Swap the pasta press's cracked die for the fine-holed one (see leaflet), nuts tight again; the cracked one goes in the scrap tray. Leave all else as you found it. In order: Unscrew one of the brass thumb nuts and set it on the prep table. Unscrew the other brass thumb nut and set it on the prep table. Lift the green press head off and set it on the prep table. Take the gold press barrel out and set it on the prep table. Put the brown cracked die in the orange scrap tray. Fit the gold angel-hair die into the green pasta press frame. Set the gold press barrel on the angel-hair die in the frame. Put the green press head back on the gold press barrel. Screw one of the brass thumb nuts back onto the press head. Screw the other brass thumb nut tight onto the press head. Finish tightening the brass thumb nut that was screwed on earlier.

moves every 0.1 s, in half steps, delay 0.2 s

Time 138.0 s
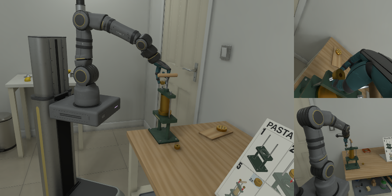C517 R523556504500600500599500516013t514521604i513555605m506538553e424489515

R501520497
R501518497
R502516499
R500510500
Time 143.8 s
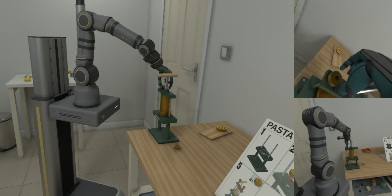C517 R526562504500600500599500517023t502514603i513562606m506536562e429489513

R536500513t512505501
R539500497t510511501
R536502481t504516500
R522500467t499518500
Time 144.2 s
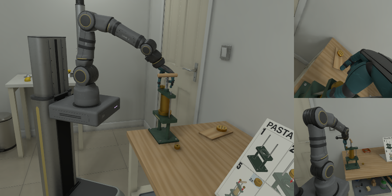C517 R530562508500600500599500517036t518501604i513562606m506536562e432489513

R506502458t495516499
R489502457t490512499
R475502464500500500500t488504500
R465502485t489497501
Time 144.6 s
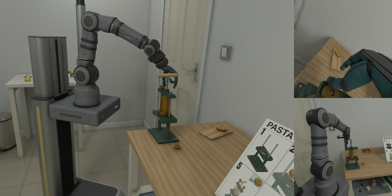C517 R532562504500600500599500516015t524522603i513562606m506536562e434490512

R463502504t491492502
R469502526t494489502
R475502536t498487502
R475502526t504488502
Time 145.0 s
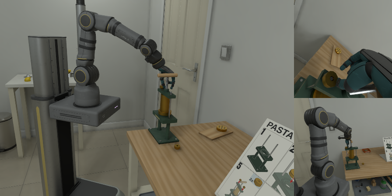C517 R528562501500600500599500516011t507526603i513562606m506536562e431489513

R475500507t510492501
R483500493t511497501
R490500489t506501500
Rt502504500
